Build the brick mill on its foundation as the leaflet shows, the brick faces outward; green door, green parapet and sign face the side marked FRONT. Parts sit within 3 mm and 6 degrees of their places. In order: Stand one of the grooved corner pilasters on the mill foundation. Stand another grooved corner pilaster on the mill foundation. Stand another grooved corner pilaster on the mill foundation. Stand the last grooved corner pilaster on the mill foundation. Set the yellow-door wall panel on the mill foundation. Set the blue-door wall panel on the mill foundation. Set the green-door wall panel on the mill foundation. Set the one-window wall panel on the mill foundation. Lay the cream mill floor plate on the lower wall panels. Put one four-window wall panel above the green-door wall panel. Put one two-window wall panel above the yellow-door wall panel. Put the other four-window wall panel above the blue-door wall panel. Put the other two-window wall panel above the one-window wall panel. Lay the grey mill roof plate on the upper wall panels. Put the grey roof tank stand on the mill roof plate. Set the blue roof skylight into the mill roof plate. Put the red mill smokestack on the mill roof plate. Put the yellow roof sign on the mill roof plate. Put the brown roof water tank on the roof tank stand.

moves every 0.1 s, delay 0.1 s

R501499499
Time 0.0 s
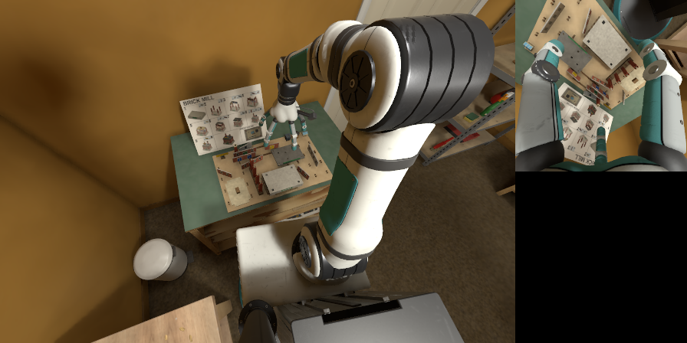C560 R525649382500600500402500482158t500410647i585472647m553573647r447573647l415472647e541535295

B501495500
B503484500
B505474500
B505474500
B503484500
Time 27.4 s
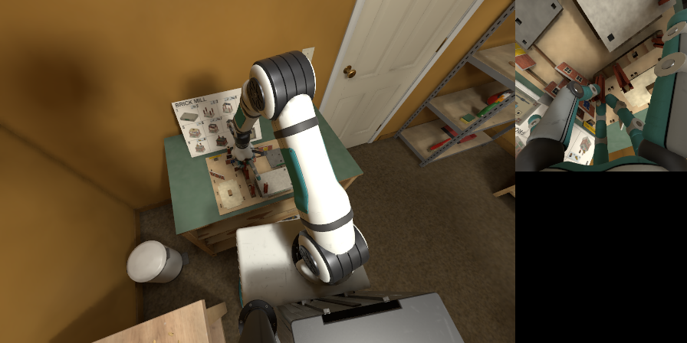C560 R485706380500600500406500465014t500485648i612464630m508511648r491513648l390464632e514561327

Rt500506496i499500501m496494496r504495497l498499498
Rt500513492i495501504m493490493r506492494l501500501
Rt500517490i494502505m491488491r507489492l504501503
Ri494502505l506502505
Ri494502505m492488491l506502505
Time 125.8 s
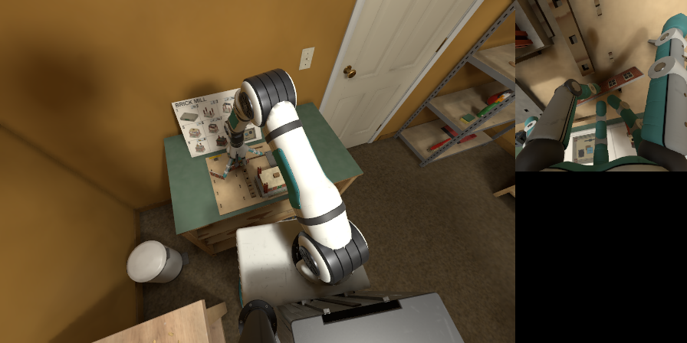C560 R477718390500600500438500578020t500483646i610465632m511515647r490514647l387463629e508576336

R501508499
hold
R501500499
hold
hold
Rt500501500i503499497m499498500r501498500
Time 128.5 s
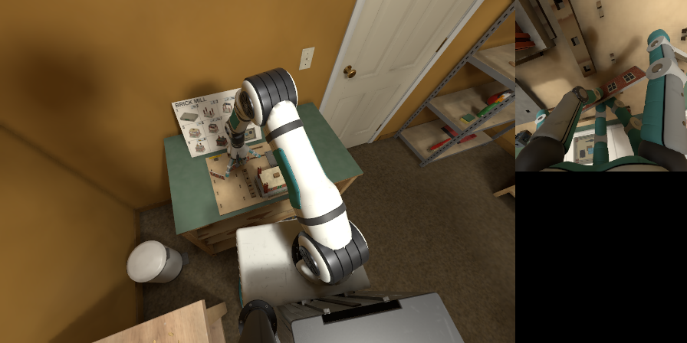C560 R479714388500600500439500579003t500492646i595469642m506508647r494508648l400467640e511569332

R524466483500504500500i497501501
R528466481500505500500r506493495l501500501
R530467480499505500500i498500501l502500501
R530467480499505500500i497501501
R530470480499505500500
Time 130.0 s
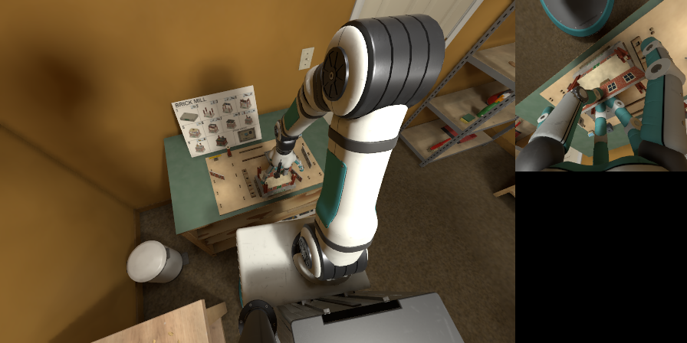C560 R528687358499600501463499593003t500492646i589471645m506508647r494507648l410471645e539538304

R505506496
R502503498500500499500
R501500499
hold
hold
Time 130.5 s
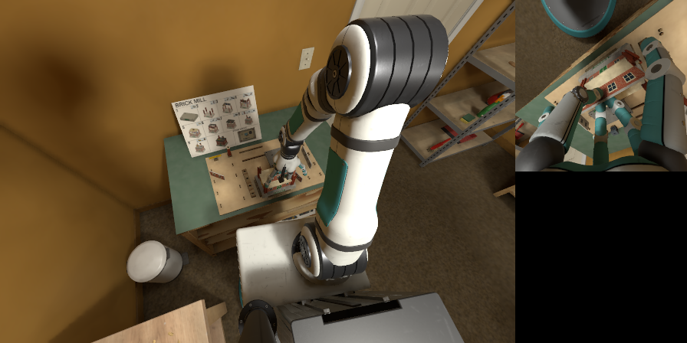C560 R530689356500600500464500593003t500492646i589471645m506508647r494507648l411471645e539538305

R501500499
R501500499500500501500m494491494r507493494
R501501500500499502500
R501502500499498502500
R501503500499498503500
R501502500
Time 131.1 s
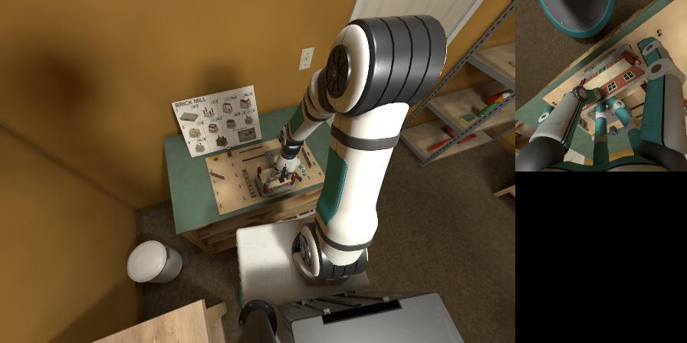C560 R530690356498600499463500593002t500492647i589471645m507507647r494507647l411471645e540539307

R501501500500499502500
R501501499
R501502499
R501503499
R501504499
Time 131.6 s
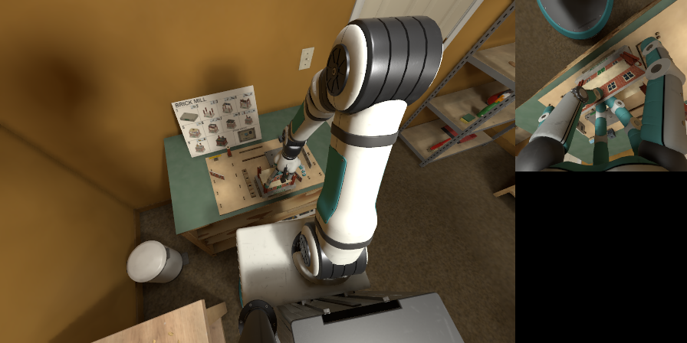C560 R530691356495600499461499592002t500492647i589471645m507507647r494507647l411471645e540540308

R501505499
R501505499
R501505499
R501499499
hold
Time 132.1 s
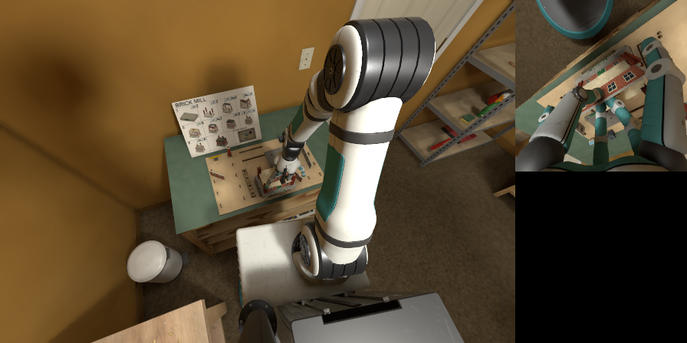C560 R530693357495600499462499592002t500492646i589471645m507507646r494507647l411471645e540540309

Rr506494496
hold
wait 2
R501499499
hold
R501498499
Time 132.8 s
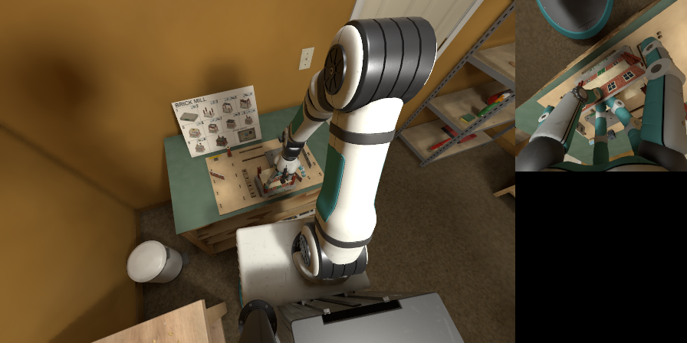C560 R530692357495600499461499592002t500492647i589471645m507507647r494507647l411471645e540540309

R501497499499501500500
R501497499499502500500
R501498500499503500500
R501500499499503500500
R501501499
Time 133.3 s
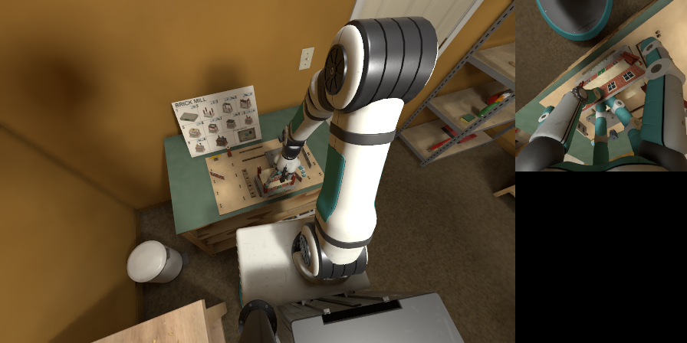C560 R530692357496600497465501594002t500492647i589471645m507507647r494507647l411471645e540540309

R501502499
R501504499
R501505499
R501505499
R501504499
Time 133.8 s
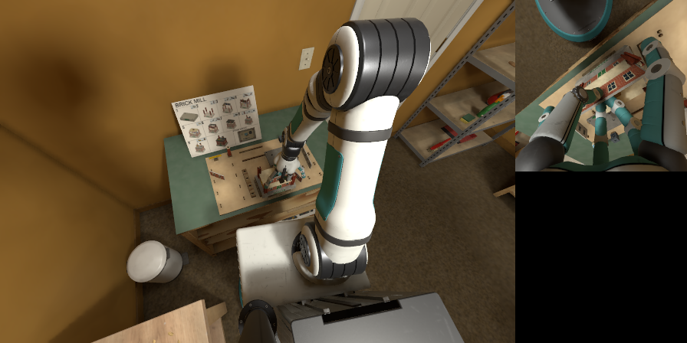C560 R530694356496600497465501594002t500492647i589471645m507507647r494507647l411471645e540542311

R501503499
R501502499
hold
hold
hold
R501501499
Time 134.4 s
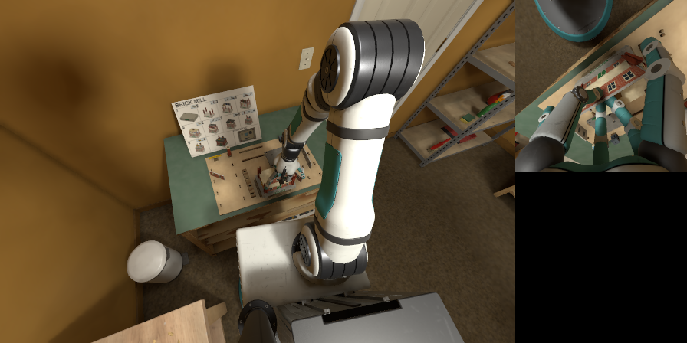C560 R530696356496600497465501594002t500492647i589471645m507507647r494507647l411471645e540542312

R501504499
R501508499
R501511499500500499500
R501512499r505493495
R501511499
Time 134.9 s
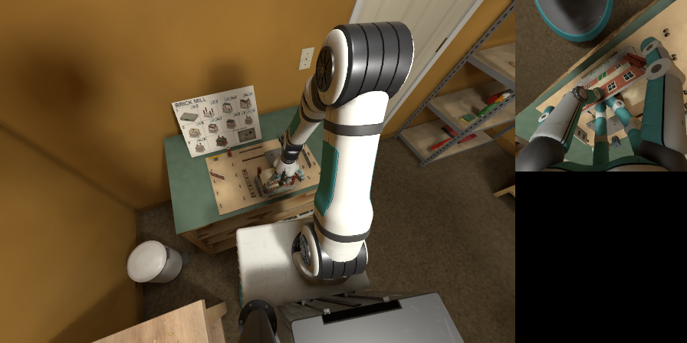C560 R530700356496600497465502594002t500492647i589471645m507507647r494507647l411471645e539545317

R501508500501500500500
R501505499
hold
R501501499
hold
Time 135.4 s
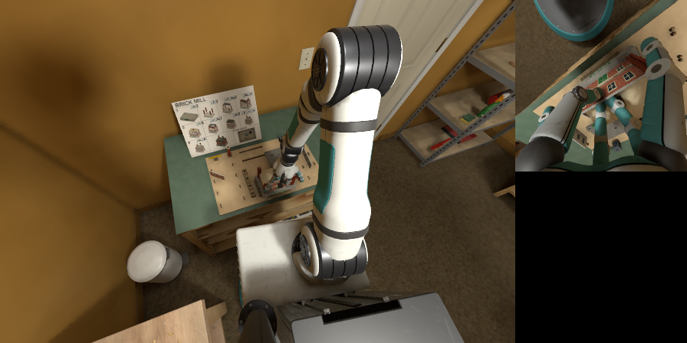C560 R530703356497600498465501594002t500492647i589471645m507507647r494507647l411471645e538547319

hold
Rt500506496m495494496r504496497
R501499499t500502499m498498499r501498499
Rt500499500m500501500r500501500
hold
Rt500499500m501501500r500501500
R501499499r500501500
R501496499t500497499i502499499m502502499r498502499l498500499
R500492499t500493499i509497495m503505499r496505499l491497495
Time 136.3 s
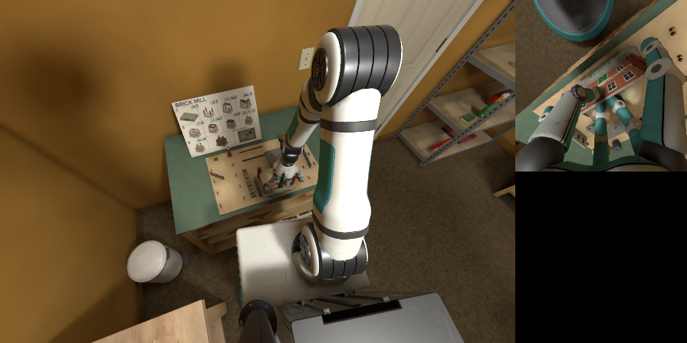C560 R530703356497600498465501594007t500489647i589471645m508509647r493509648l411471645e538546319

R499484499t500493500i513496493m503506500r496506499l485495491
R497479500500501500500i517494489l485495490
R490477502500503500500i514495490l486496490
R481480504500505500500i509497493m500501500r500501500l490497492
R469486507500508499500i506498495
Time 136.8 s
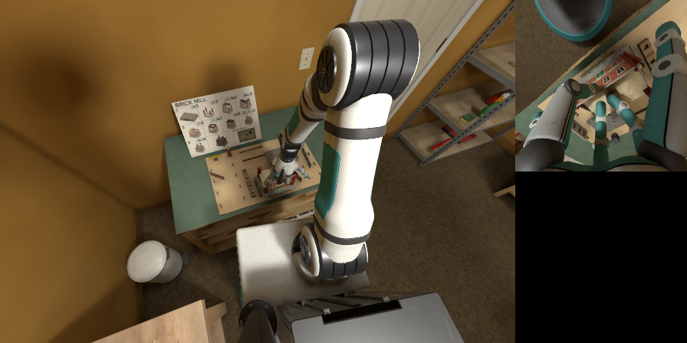C560 R527694357497600498468501595021t500482647i607465633m511514647r489515646l392465634e537541310

R459492509500510499500i504499497l497499497
R453496509500512500500
R451498510500513500500i501500499
R451501510500513500500
R452505511500512500500l499500499
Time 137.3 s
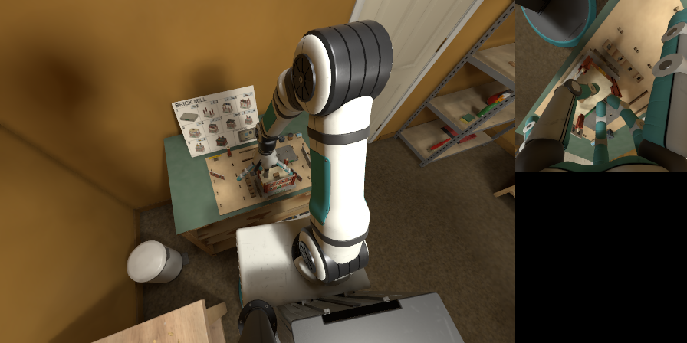C560 R503691362498600499488501599020t500482647i612464630m511515647r489515646l388464630e526544311

R453509510500512500500
R453513510501512500500
R454516509501512500500i502499498
R454519510500512501500
R455520510500512501500
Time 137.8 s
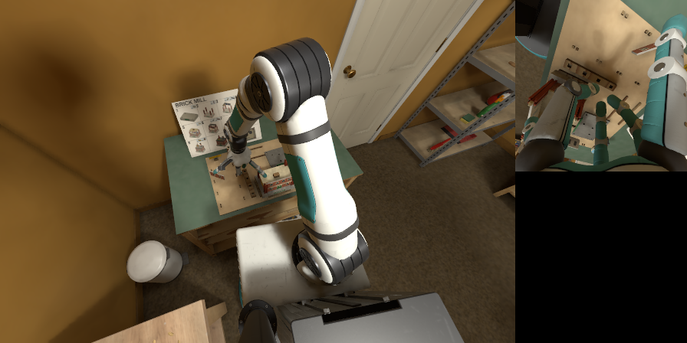C560 R478698367500600499511501599021t500482647i609465633m511515647r489515646l387464629e511555318

R456521510501511500500i504499496
R458521509501510500500
R461521508501510501500
R469519506501508501500
R478517504501506501500
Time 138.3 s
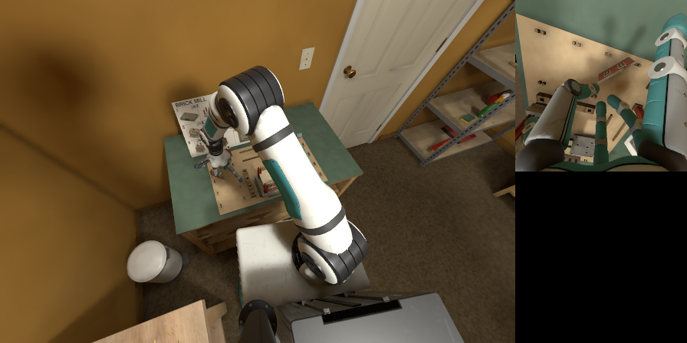C560 R455710371500600500530500595021t500482647i610465632m511515647r489515646l387464629e497569323

R488512502
R496507501500501501500
R500503500
hold
R501499499
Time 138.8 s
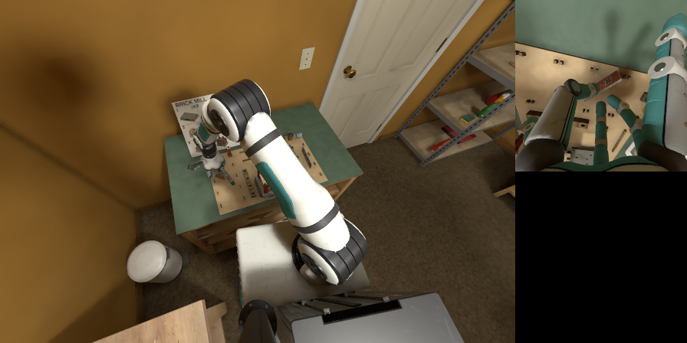C560 R450715372499600500534500594021t500482647i610465632m511515647r489515646l387464629e495574324

hold
R501499499
R501502499
R501506499
R501510499
R501513499
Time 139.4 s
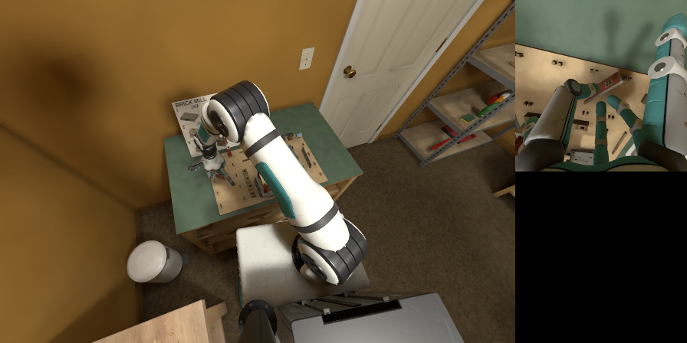C560 R450718372499600500534500594021t500482647i610465632m511515647r489515646l387464629e494575325

R501511499
R501508499
R501503499
hold
hold
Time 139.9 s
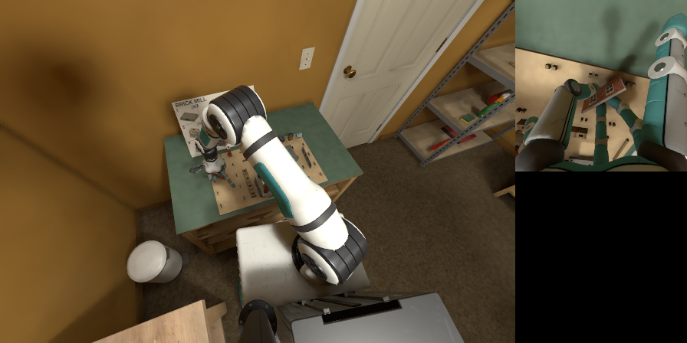C560 R450722372499600500534500594021t500482647i610465632m511515647r489515646l387464629e493578326

hold
Rt500504500i503499497m498497500r502497500
Rt500506500m497496500r503496500
Rm497496500r503496500
Rt500506500m497496500r503496500
Rt500506500m497496500r503496500
Rt500506500m497495500r503496500
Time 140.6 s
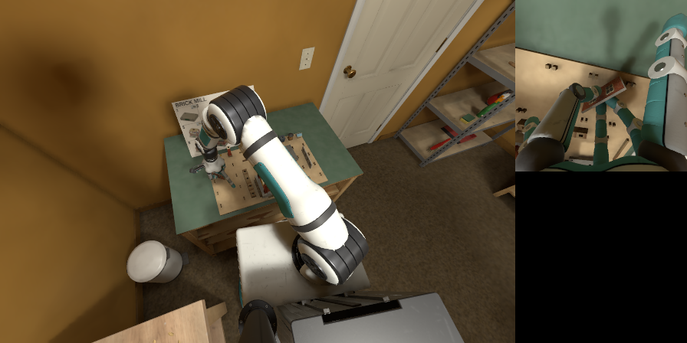C560 R450722372499600500534500594008t500489647i610465632m508510647r492510647l387464629e493578326

Rt500506500m496495500r504495500
Rt500503498m498498498r502498498
Rt500506496i502499498m496495496r504496496l502500502
Rt500509493i498500501m494493493r505494494l504501504
Ri495501504l506502505
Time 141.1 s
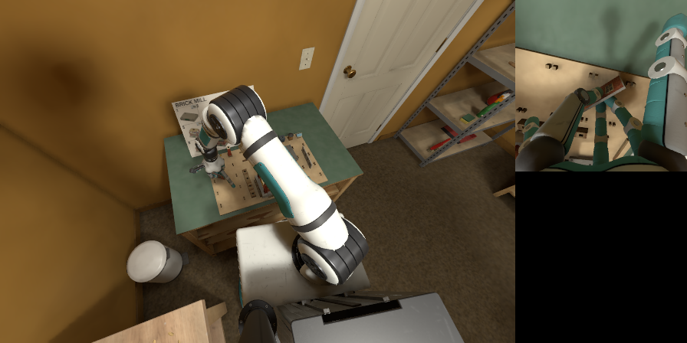C560 R450722372499600500534500594004t500492647i609464632m507508648r493509647l388464629e493578326

Rt500508495i494502505m495494495r505494496l506502505
Ri496502503l506502505
Ri497501502l506502505
Rl506502504
R501497500l506502504
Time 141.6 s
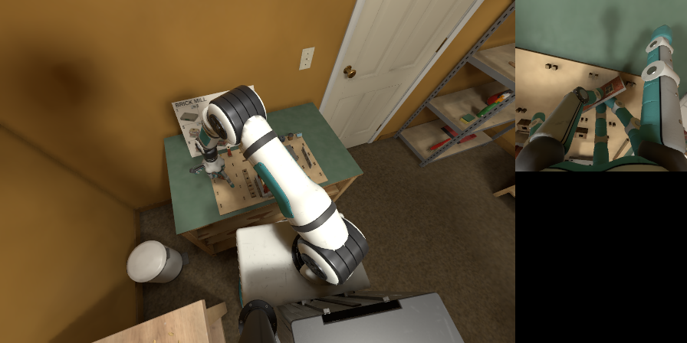C560 R450722372499600500534500594003t500493646i598468641m507508647r494508647l397467637e493578326

R502493499501501500500l507502504
R505488498501502500500l507502504
R511482496500504500500i503499498l507502504
R520478495500508500500l506502503
R529475493500512500500l505502503
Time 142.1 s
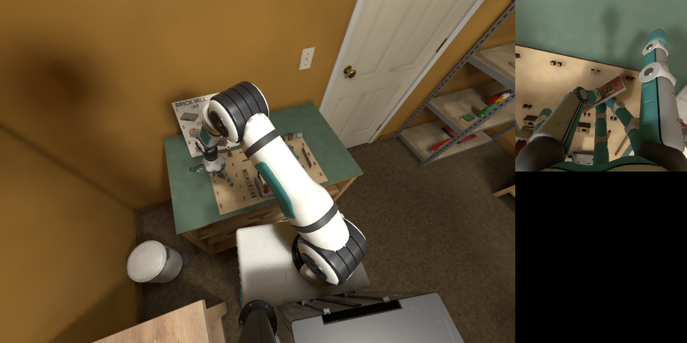C560 R453716371499600501538500592003t500493646i597468642m507508647r494508647l407470643e497571324

R536475491499515500500
R539476490499516500500
R541476490500517499500
R542476489500517499500
R542476489500517500500
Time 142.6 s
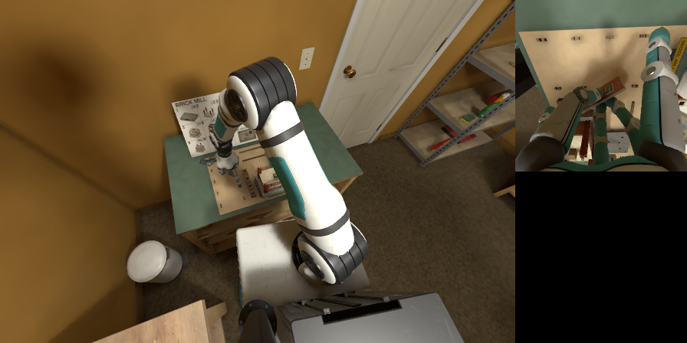C560 R472703367500600501563500578003t500493646i599468641m507508647r494508647l411471645e509556319

R542477489500517500500
R542477489499517499500
R542477489499518499500
R541478490500517500500
R539481490500516500500
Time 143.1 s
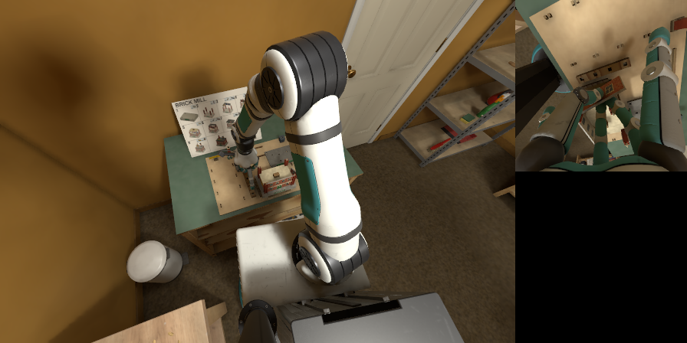C560 R494691363499600500584500554003t500493646i599468641m507508647r494508647l411471645e524544310

R534487491500514499500
R527494493500511499500
R517500495500507499500
R509503498
R504503499499501500500
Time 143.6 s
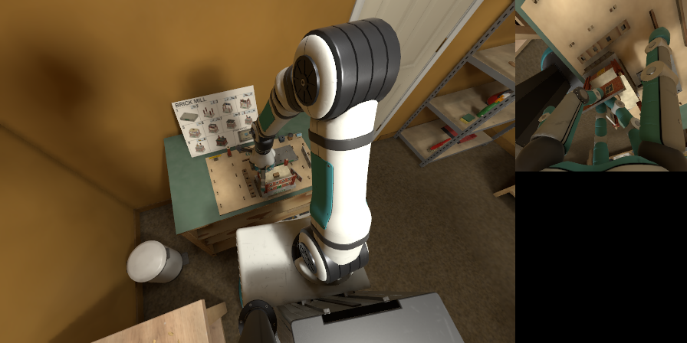C560 R507688360500600501593500536003t500493646i599468641m507508647r494508647l411471645e530541307

hold
R501500499500500500500
hold
hold
hold
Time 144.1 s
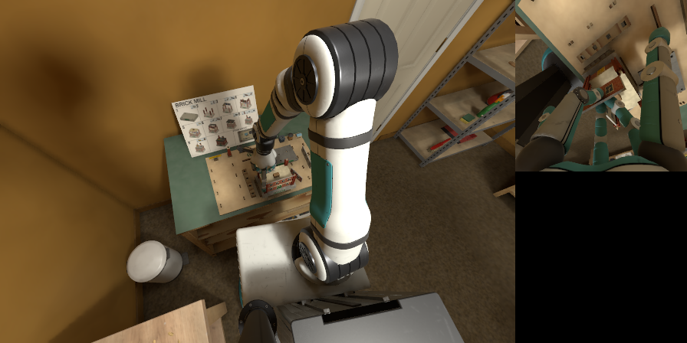C560 R508689360500600500593500535003t500493646i599468641m507508647r494508647l411471645e530541308

R501501499
R501502499
R501503499
R502504499
R502505499
R501504499
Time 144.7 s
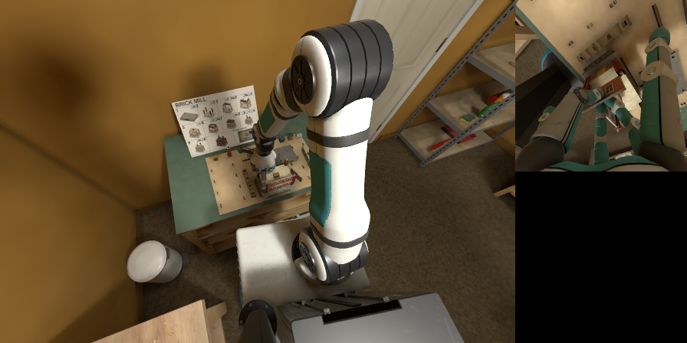C560 R508691360500600500593500536003t500493646i599468641m507508647r494508647l411471645e529542309

R501504499
R501504499
R502504499
R501504499
R501504499
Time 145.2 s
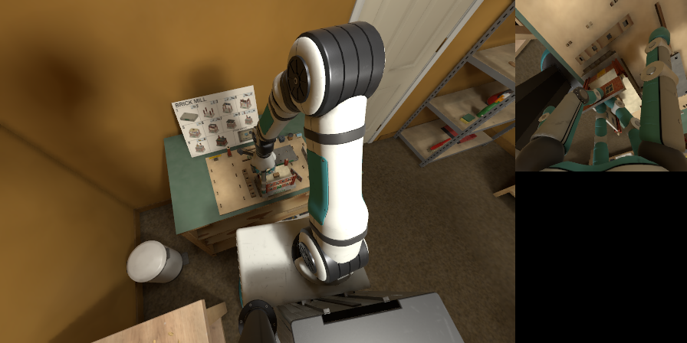C560 R508693360500600500593500536003t500493646i599468641m507508647r494508647l411471645e528543311

R501504499m494494496
R501503499
hold
hold
hold
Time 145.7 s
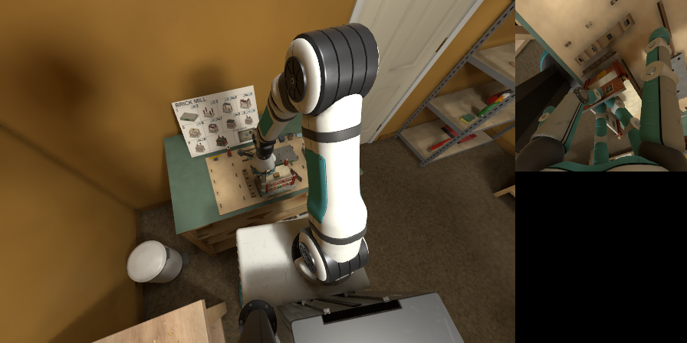C560 R508695360500600500593500536003t500493646i599468641m506508647r493508647l411471645e528544313

R502502499
R502504499
R501508500
R501510500
R501512499
R501511499
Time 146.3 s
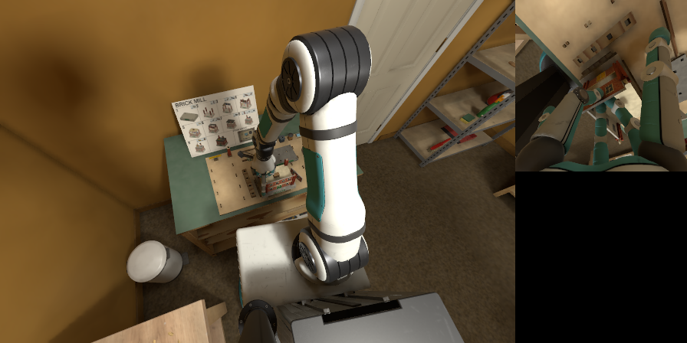C560 R508699360500600500593500536003t500493646i599468641m506508647r493508647l411471645e526547316

R501508499501500500500
R501505499
R501502499
R501501499
hold
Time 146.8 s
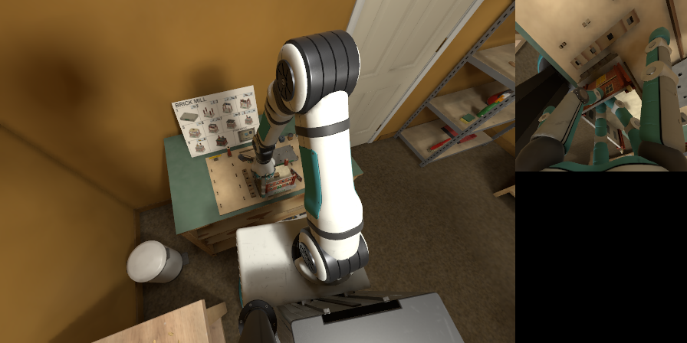C560 R508703360500600501593500535003t500493646i599468641m506508647r493508647l411471645e525549318

hold
R501499499t500506497i501500500m495495496r504496497
Rt500502499m498498499r501499499
Rt500499500m500501500r500501500
hold
Ri499500501m501501500r500501500
R501498499t500499500r499501500
R501495499t500497500i499500501m502502500r498502500
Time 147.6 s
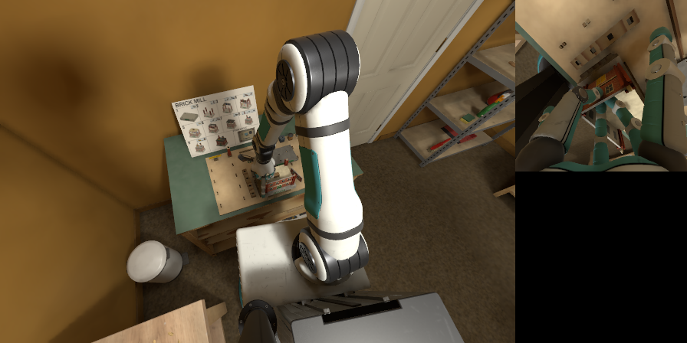C560 R508703360500600501593500536007t500491647i599468640m507510647r493510647l411471645e525548318

R502491499t500492499i504499497m503505499r497505499l492497496
R503485500t500492499i506498495l487496492
R506479503t500494500i511497491r498503500l484495489
R513478508i510497492l485495489
R522480514500501500500i508497494
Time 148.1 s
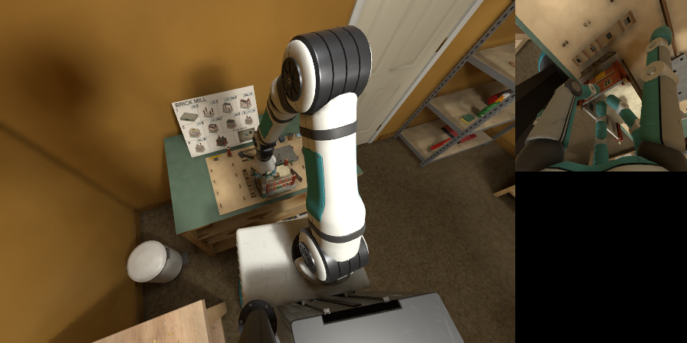C560 R509696361500600501593500536020t500482646i603467638m510514646r490514646l397467637e529544313

R532487521l493498495
R540493527500502500500i504499496l497499497
R544497529i505499495
R545497531500502500500l498499498
R546499530500502500500i503499497
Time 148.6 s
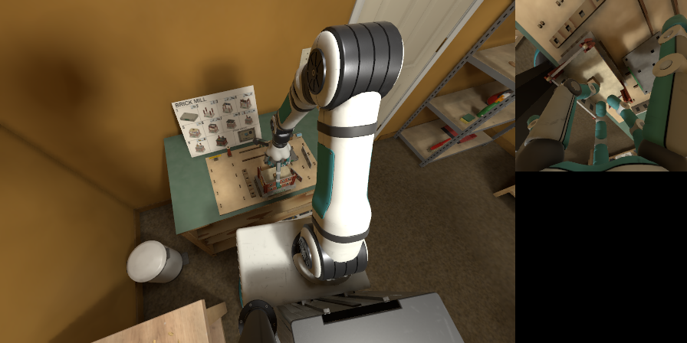C560 R527691374499600500594500533021t500482647i611464631m511515647r489515647l391465632e539545317

R546501530500502499500
R544506529500502499500l499499499
R542512529
R540520527501501500500
R538527525501502500500
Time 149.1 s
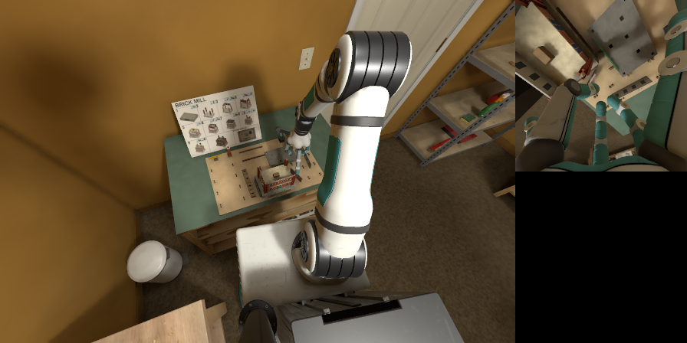C560 R550695391499600500595501530021t500482647i613464629m511515647r489515647l387463629e549554329

R535531524
R532532522501501499500
R525529517501501499500
R518524511
R510516506
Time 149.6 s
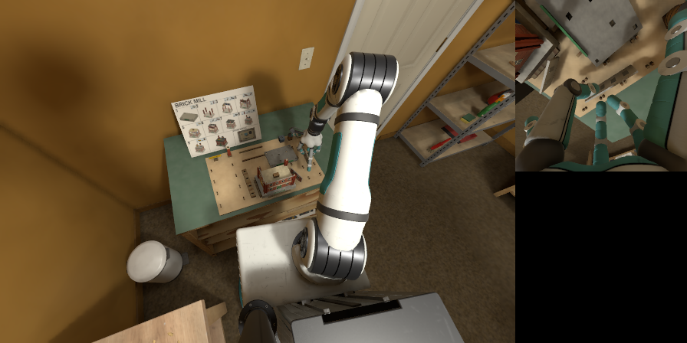C560 R566711403499600500596501528021t500482647i613464629m511515647r489515647l387463629e557569340

R505509502
R501504500
hold
hold
hold
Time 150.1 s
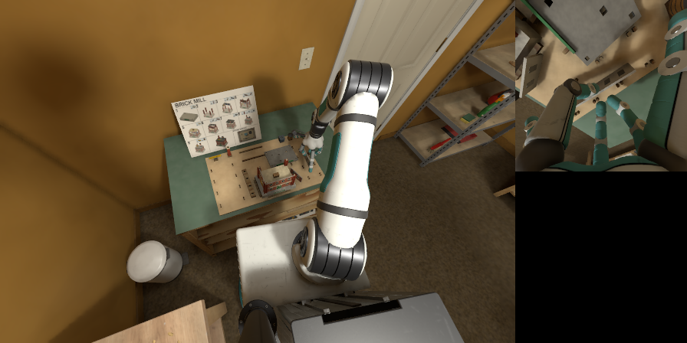C560 R568715404500600501596500528021t500482647i613464629m511515647r489515647l387463629e558572342

hold
hold
R499499499
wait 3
R500502499
R500506499
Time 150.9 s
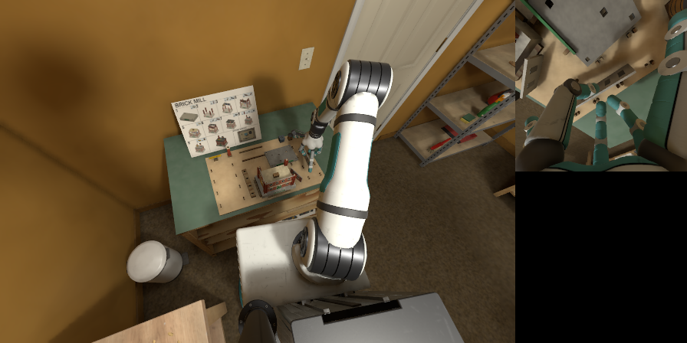C560 R567715404500600501596500528021t500482647i613464629m511515647r489515647l387463629e558572342

R500510499
R501513499
R501512499
R501508499
R500503499
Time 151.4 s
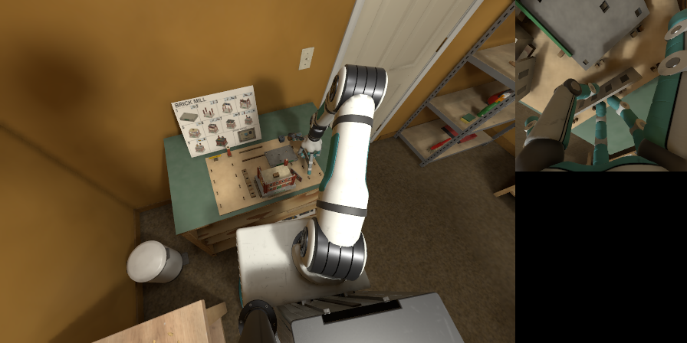C560 R568721404500600501596500528021t500482647i613464629m511515647r489515647l387463629e558576345

hold
hold
hold
Rt500504500m498497500r502497500
Rt500505500m497496500r503496500
Rt500505500m497496500r503496500
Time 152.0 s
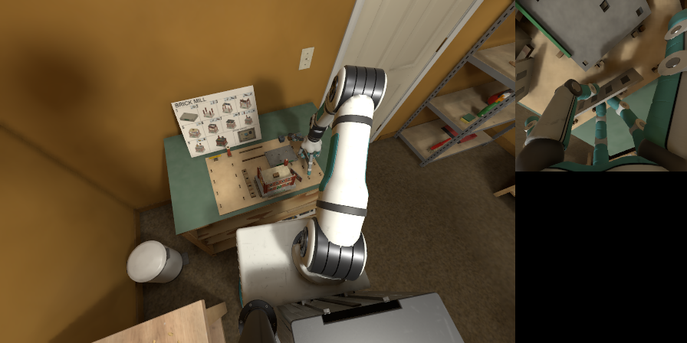C560 R567722404500600501596500528016t500485647i613464629m509513647r491513647l387463629e558576345

Rt500505500m497496500r503495500
Rt500505500m497495500r503495500
Rt500505500m497495500r504495500
Rt500505500m496495500r505494502
Rt500500499m495494501r503497500
